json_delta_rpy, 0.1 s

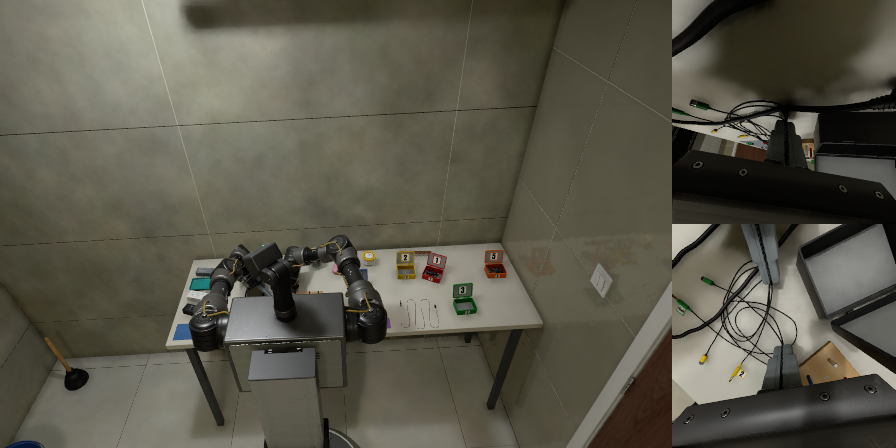R 555 80 852, 15 20 -97, 88 -47 4, 1. L 612 177 824, -33 -59 -73, 81 -57 9, 2. Base. Camera -799 -166 2318, 79 0 -61, -3 -100 -4

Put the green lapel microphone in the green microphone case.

{"right": {"position": {"x": -5.4, "y": -5.7, "z": 7.3}, "rotation": {"roll": 1.0, "pitch": -1.2, "yaw": -0.8}, "grip": 0.00}, "left": {"grip": 0.03}}
